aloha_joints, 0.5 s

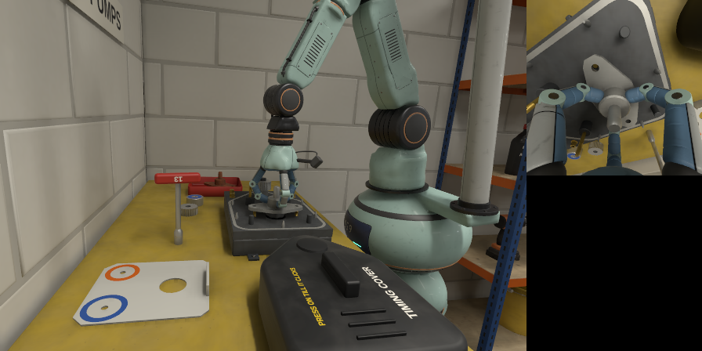R joints -10 13 133 -3 28 -19, 327 60 942, -1 -1 -100, 84 54 -1, 35, tips 0 -24 133, 22 12 132, -24 14 133. Torso joints 296. Base. Camera 497 746 1161, -18 -96 -21, -98 18 5
[-0.180, 0.230, 2.326, -0.057, 0.483, -0.340, 0.25, 0.000, -0.024, 0.133, 0.022, 0.012, 0.132, -0.024, 0.014, 0.133, 0.296, 0.000, 0.000, 0.000]

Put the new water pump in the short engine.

[-0.178, 0.241, 2.327, -0.056, 0.472, -0.344, 0.15, 0.000, -0.002, 0.115, -0.007, 0.000, 0.108, 0.005, -0.005, 0.108, 0.296, 0.000, 0.000, 0.000]
